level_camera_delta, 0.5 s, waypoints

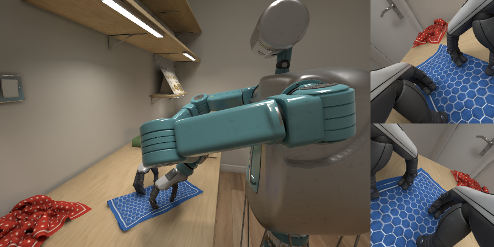R -142 424 672, 11 98 -14, -65 -3 -76, 48, tips 14 15 124, 21 78 125, 4 77 125. L -73 424 591, -11 98 14, 85 3 52, 47, tips 14 -16 124, 21 -78 125, 4 -78 125. Base. Camera 1220, 0 22 98, 100 -1 0

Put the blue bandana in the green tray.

R501505500500500499478t501517498i500490499m500494500 L500504500500500500479t502482498i500510499m500505500
